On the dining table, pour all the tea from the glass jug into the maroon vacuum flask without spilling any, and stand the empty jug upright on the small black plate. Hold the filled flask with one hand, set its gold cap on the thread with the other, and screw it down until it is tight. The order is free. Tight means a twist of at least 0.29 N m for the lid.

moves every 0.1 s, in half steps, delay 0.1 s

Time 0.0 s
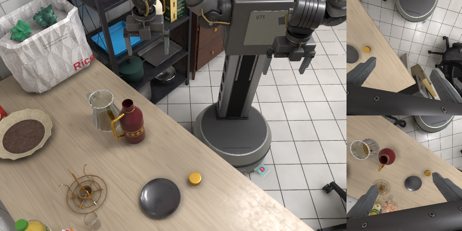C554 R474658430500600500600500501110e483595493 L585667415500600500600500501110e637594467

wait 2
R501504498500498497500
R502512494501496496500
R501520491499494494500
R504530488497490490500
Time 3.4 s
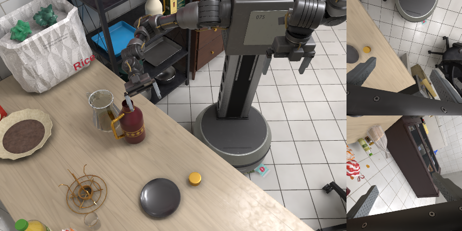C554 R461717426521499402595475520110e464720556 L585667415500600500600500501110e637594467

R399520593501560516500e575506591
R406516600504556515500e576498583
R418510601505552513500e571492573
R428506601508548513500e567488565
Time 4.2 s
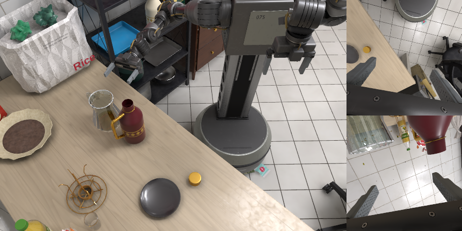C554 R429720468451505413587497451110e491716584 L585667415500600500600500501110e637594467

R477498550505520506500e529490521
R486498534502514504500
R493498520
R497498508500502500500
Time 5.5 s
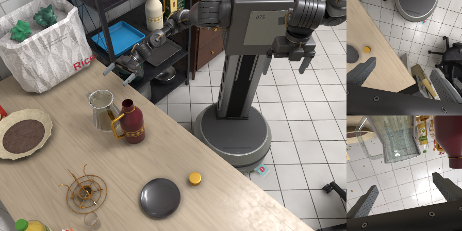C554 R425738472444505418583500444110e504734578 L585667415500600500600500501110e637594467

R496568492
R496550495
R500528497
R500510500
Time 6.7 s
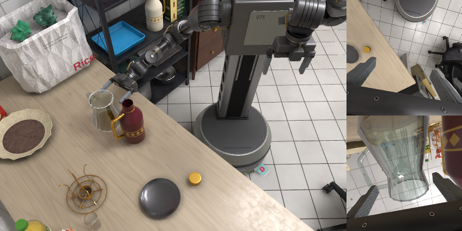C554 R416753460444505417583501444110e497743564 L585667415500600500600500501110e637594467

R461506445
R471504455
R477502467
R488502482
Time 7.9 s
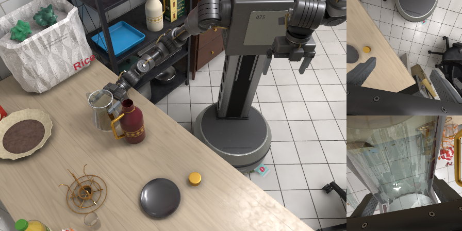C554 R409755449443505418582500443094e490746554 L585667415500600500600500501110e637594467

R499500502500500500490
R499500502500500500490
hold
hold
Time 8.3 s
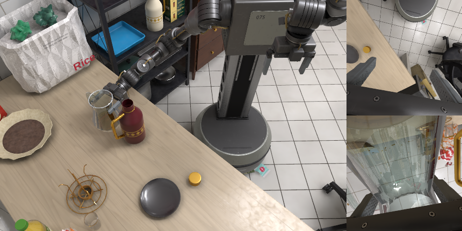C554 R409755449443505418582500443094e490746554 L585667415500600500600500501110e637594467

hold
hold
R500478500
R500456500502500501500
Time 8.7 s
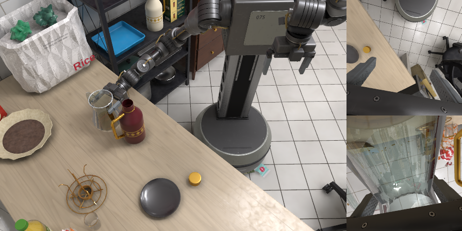C554 R409754449443506418582500443094e489745554 L585667415500600500600500501110e637594467

R505426493503496507500
R513414489503492512500
R518416481508486520500
R522430476512482528500
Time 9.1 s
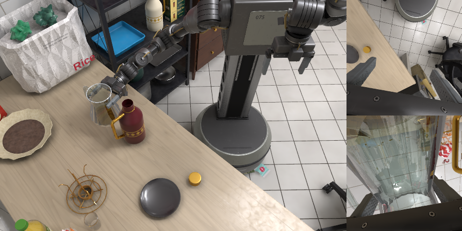C554 R411739447447505415585508448094e483739558 L585667415500600500600500501110e637594467

R523440472512480531500
R524446473513480529500
R525448476515480530500
R523450477514482535500
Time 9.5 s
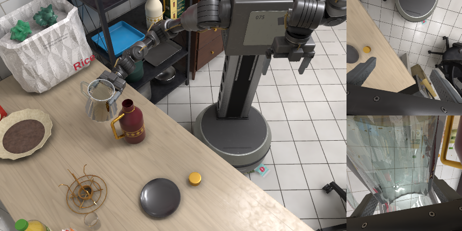C554 R416727441460505408587535464094e475730560 L585667415500600500600500501110e637594467

R520458482513486537500
R515464486513492537500e475466504
R510472493513496537500
R510478497513498537500
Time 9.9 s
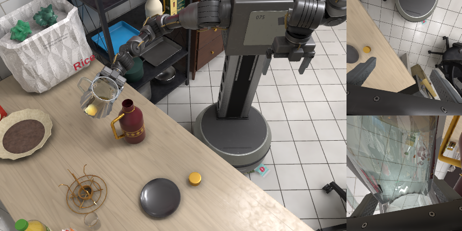C554 R418722438465505407578556473094e470723560 L585667415500600500600500501110e637594467

R507482500512498535500
R506482499510498534500
R506484499508500530500
R506486499509500526500e503504500
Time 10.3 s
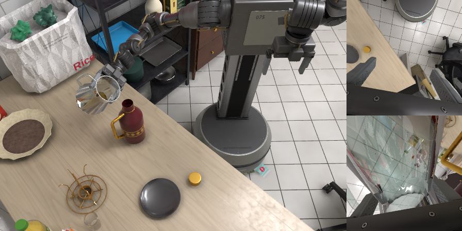C554 R419719438464504407563575479094e469721561 L585667415500600500600500501110e637594467

R504488501508500520500e505512496
R504488501506500516500e506514495
R504492501502500511500
hold
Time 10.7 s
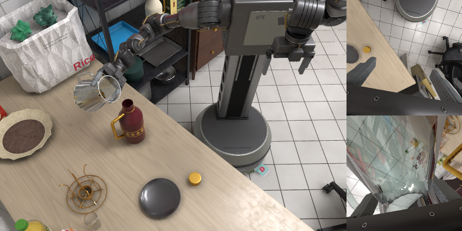C554 R420717438464503407555581482094e470723560 L585667415500600500600500501110e637594467

hold
hold
R502496501
hold
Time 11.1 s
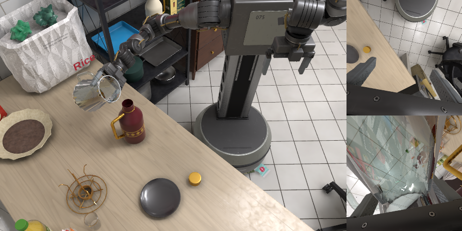C554 R419718438464503407555581482094e470723560 L585667415500600500600500501110e637594467

R503494502
hold
hold
hold
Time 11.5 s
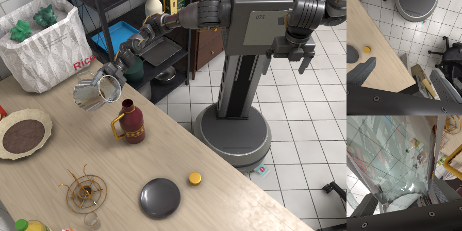C554 R420718438464503407555581482094e470723560 L585667415500600500600500501110e637594467

R511492498504500515500
R518492496507500525500
R523492495508500530500
R525492493510500531500
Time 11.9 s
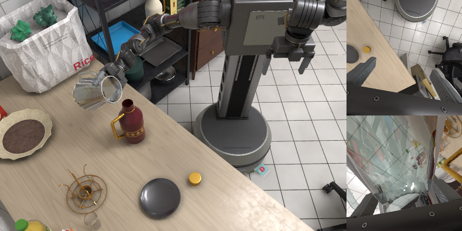C554 R423717437463502407541590485094e470724561 L585667415500600500600500501110e637594467

R525494493509500529500
R523492492509498526500
R518492496507498522500
R514490498506500519500
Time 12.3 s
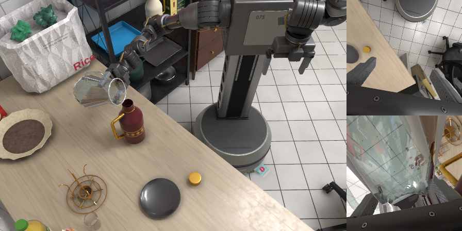C554 R426716436463501407528595490094e471725560 L585667415500600500600500501110e637594467

R511490498506500519500
R508488499504500518500
R506488499506500516500
R506488499504500515500
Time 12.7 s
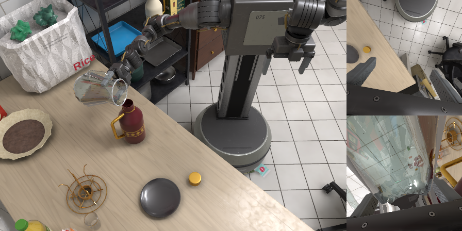C554 R428715435463501407518598494094e471724560 L585667415500600500600500501110e637594467

R506488499502500514500
R507490500503500512500
R507490500503500512500
R506490499503500512500
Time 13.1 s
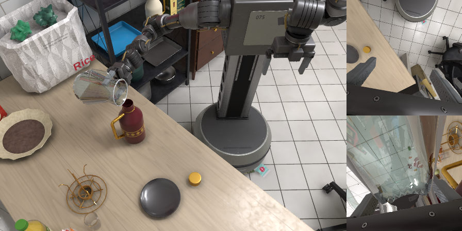C554 R429714435463501407511599496094e470724560 L585667415500600500600500501110e637594467

R506492499503500512500
R506490499503500512500
R506490499503500512500
R507490500503500512500
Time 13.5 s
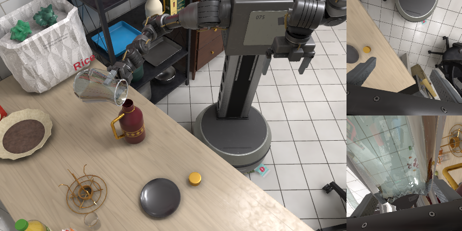C554 R429713435463500407504600499094e470724560 L585667415500600500600500501110e637594467

R507492500503500512500
R507492500503500512500
R506492499503500512500
R506490499503500512500
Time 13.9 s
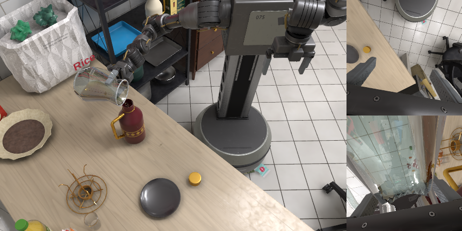C554 R430712435463500407498600501094e470724560 L585667415500600500600500501110e637594467

R508492499503500512500
R508492499503500512500
R507492500503500512500
R506492499503500512500
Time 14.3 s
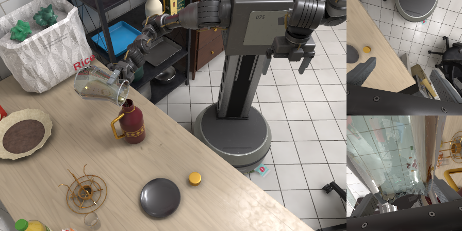C554 R431711434463500407491600503094e470724560 L585667415500600500600500501110e637594467

R506492499503500512500
R508492499503498512500
R508492499503498512500
R507492500503500512500
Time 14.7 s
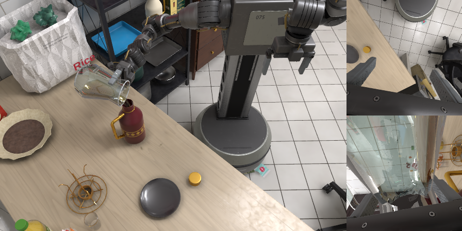C554 R432711434463499407484599506094e470723560 L585667415500600500600500501110e637594467

R507492500502500511500
R508492499502500511500
R508494499503500512500
R508494499503500512500
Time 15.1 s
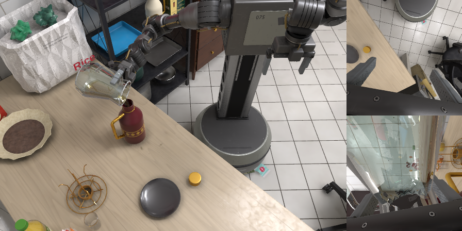C554 R434710433463499407477597508094e470724560 L585667415500600500600500501110e637594467

R508494499503500512500
R508492499503500512500
R510492497505500513500
R510492497505500513500
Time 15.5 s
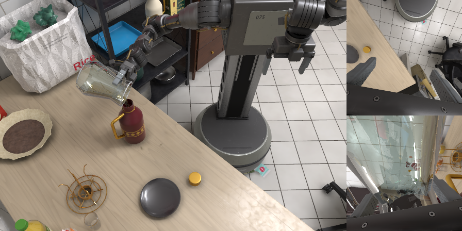C554 R435709433463499407469595511094e470724559 L585667415500600500600500501110e637594467

R511494498504500515500
R511494498504500515500
R512494497504500515500e497498498
R512492497504500515500
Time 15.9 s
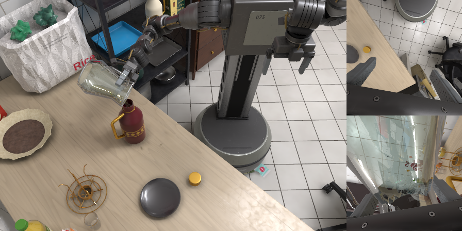C554 R437709432463498407462591513094e470724559 L585667415500600500600500501110e637594467

R508494499503500512500
R506496499503500507500
R503496500502500504500
hold
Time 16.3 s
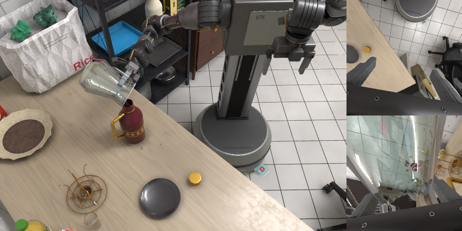C554 R438708432463498407457589515094e469724559 L585667415500600500600500501110e637594467

hold
hold
hold
hold
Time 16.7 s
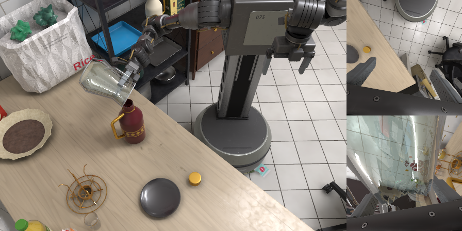C554 R438708432463498407457589515094e469724559 L585667415500600500600500501110e637594467

hold
R492502504495500489500
R483504507490500476500
R476506510487500463500
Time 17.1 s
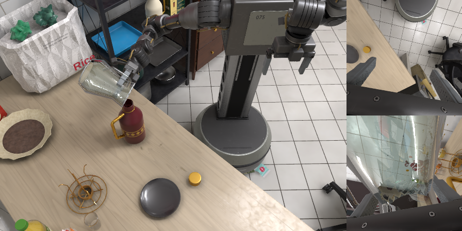C554 R435709433463498407469594511094e469724559 L585667415500600500600500501110e637594467

R473506510484500457500
R473502510482500453500
R474498509482500453500
R480492493483500451500
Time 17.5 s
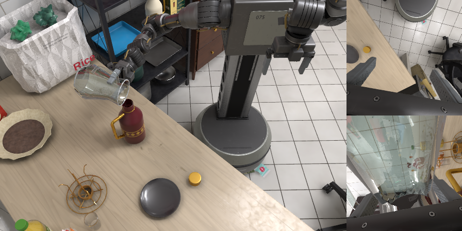C554 R430710434463500407500600499094e469722560 L585667415500600500600500501110e637594467

R487488471483500451500
R498480434482500453500
R505478403483500456500e446498410
R512474383486500458500
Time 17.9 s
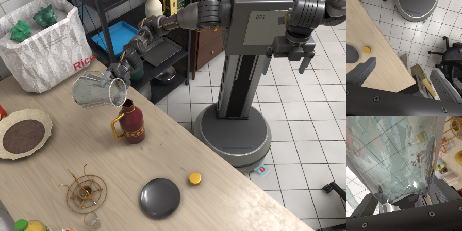C554 R429707419464501407541590486094e461722548 L585667415500600500600500501110e637594467

R514474380488500462500
R517474380487500463500
R520476382487500463500
R529484383487500463500
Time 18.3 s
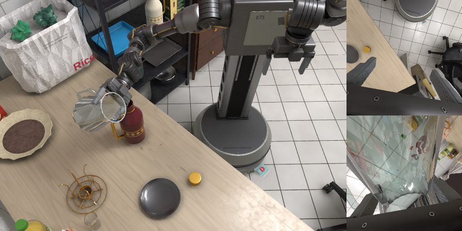C554 R431703397464503407562575478094e452720524 L585667415500600500600500501110e637594467

R541496387487500463500
R561518401488500462500
R576534417488500462500
R591546427487500463500
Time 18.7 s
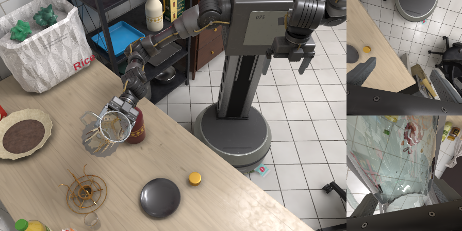C554 R442707376465504407581552472094e455726501 L585667415500600500600500501110e637594467

R596550434487500466500
R600554436487498466500
R597556436487498466500
R593558439487500466500
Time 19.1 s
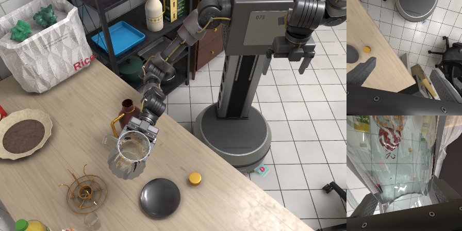C554 R461718362466504406591526468094e474743486 L585667415500600500600500501110e637594467

R587562444489500467500
R573574456491500474500
R555586468494498481500e563530484
R533586482495500489500e541520497
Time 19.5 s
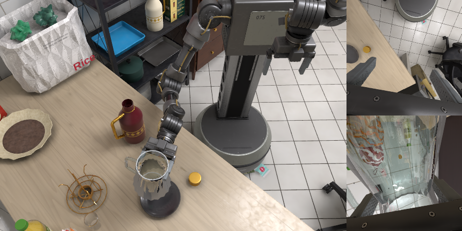C554 R477736351467504406594504467094e491752478 L585667415500600500600500501110e637594467

R515578493499500494500e527516504
R504562501e517512507
R502544501
R502522501
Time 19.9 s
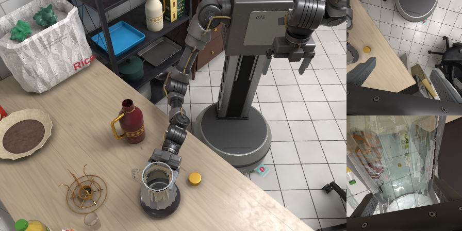C554 R478747350467505406594503467094e496755478 L585667415500600500600500501110e637594467

R500506503
hold
hold
R500496500498500499500
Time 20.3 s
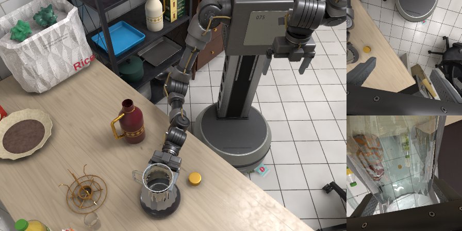C554 R478749350467505406594503467094e496755479 L585667415500600500600500501110e637594467

hold
R502496501
R500498503498500499500
R500504503500500497500
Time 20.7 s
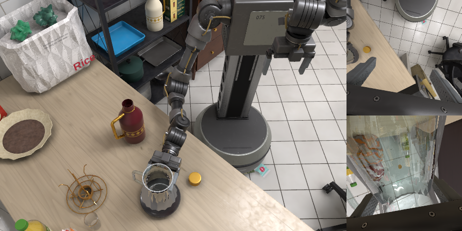C554 R478749350467505406594501467094e496755479 L585667415500600500600500501110e637594467

R502508504501500496500
R503510502501500496500
R502508501
R502508501498500499500
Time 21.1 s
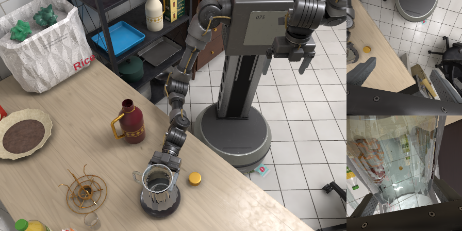C554 R478751351467506406594499467094e497755479 L585667415500600500600500501110e637594467

R502508501
R502508501
R502506501
R502506501
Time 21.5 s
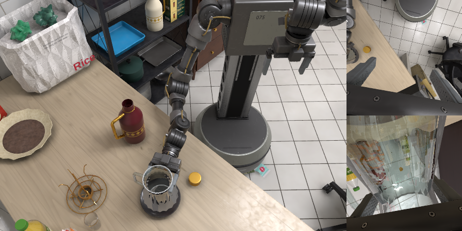C554 R478753351467505406594499467094e498756479 L585667415500600500600500501110e637594467

R502496501
hold
hold
hold
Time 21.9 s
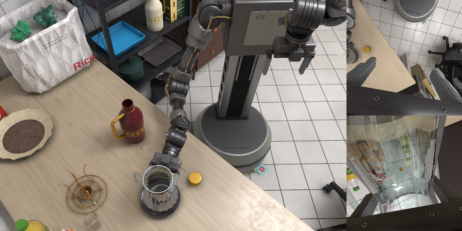C554 R478753351467506406594498467094e498756479 L585667415500600500600500501110e637594467

hold
hold
hold
hold
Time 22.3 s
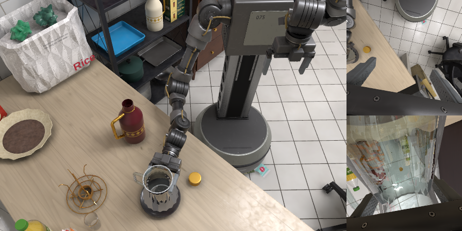C554 R478753351467506406594499467094e498756479 L585667415500600500600500501110e637594467

hold
R500498500500500500516
hold
hold
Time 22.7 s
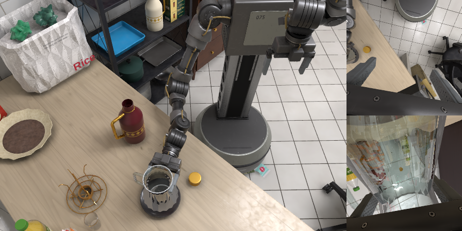C554 R478753350467506406594498467109e498756479 L585667415500600500600500501110e637594467

hold
hold
R506500516
R513496537
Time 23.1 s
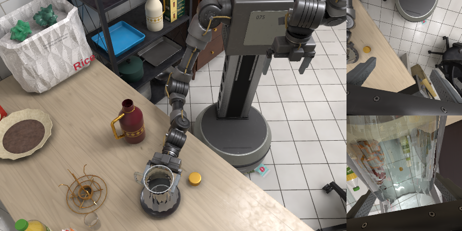C554 R479753353467506406594498467110e498756480 L585667415500600500600500501110e637594467

R519488556
R522482565
R522464562
R517444552
